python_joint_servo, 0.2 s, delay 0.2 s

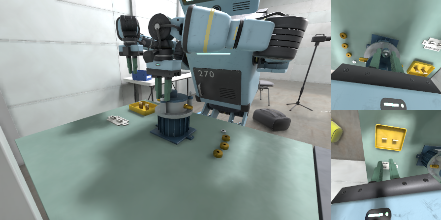R joints 146 62 -100 118 -72 96 38, 429 -297 221, -1 0 -100, -30 95 0, 18. L joints 123 10 -85 79 93 -96 70, 537 0 167, 1 -1 -100, 0 -100 1, 27. Torso joints 378. Base. Camera 915 335 311, -71 -61 -36, -65 76 -1
right.servo_j([2.549, 1.081, -1.750, 2.054, -1.262, 1.684, 0.665])
right.gripper.move(0.018)
left.servo_j([2.155, 0.166, -1.478, 1.374, 1.621, -1.675, 1.217])
left.gripper.move(0.027)
torso.move(0.378)
base.move(0.000, 0.000, 0.000)

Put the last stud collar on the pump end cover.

left.servo_j([2.162, 0.164, -1.472, 1.371, 1.626, -1.683, 1.216])
left.gripper.move(0.031)
